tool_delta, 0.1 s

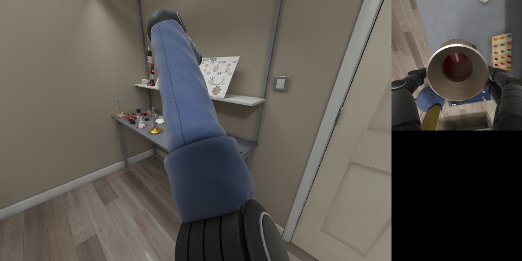R -76 267 1008, 0 100 0, 86 0 50, 127, tips 0 -77 177, 15 72 178, -15 72 179. Base. Head -72 22. Camera 1285, 0 39 92, 100 0 0

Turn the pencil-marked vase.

R500499477500500500513t500494500i500510500m500509500 B500500500 E500500
